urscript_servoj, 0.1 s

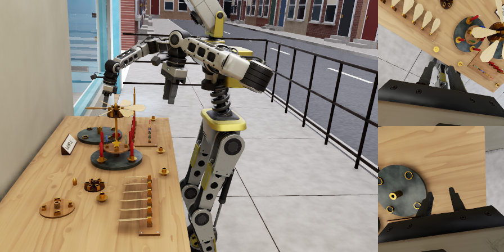R joints 88 49 -107 91 -101 63 50, 518 -269 110, 21 -1 -98, -7 -100 0, 40. L joints 106 93 -83 137 -77 98 60, 287 322 303, 14 -6 -99, 25 -96 10, 36. Torso joints 466. Base. Camera 489 1485 610, -22 -92 -33, -97 22 5
servoj([1.5373, 0.8581, -1.8741, 1.5882, -1.7696, 1.0970, 0.8741]) # right
rq_move(163) # right
servoj([1.8507, 1.6236, -1.4469, 2.3897, -1.3377, 1.7078, 1.0522]) # left
rq_move(172) # left
set_torso([0.466])
set_base([0.000, 0.000, 0.0000])

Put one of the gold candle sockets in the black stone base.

servoj([1.5954, 1.0429, -1.9320, 1.7123, -1.7816, 1.0876, 0.8465]) # right
servoj([1.7049, 1.6803, -1.5723, 2.4609, -1.5531, 1.5272, 0.9328]) # left
set_torso([0.464])
